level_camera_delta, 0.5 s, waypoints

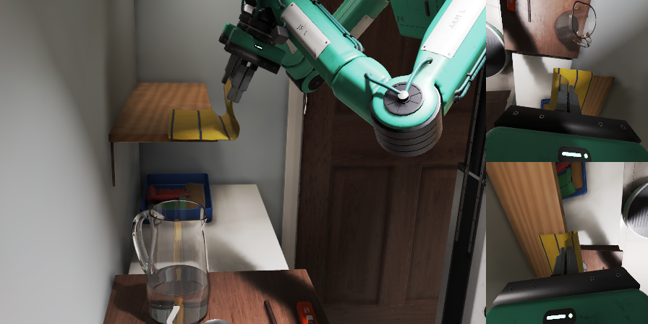R -32 189 1272, -39 92 -4, 91 39 9, 2. L -12 188 1062, -40 92 -5, -91 -40 -10, 2. Base. Camera 618, 1 30 96, 100 -2 0

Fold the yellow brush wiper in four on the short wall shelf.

R460502498502500481501 L462502497503500481501 B500500500
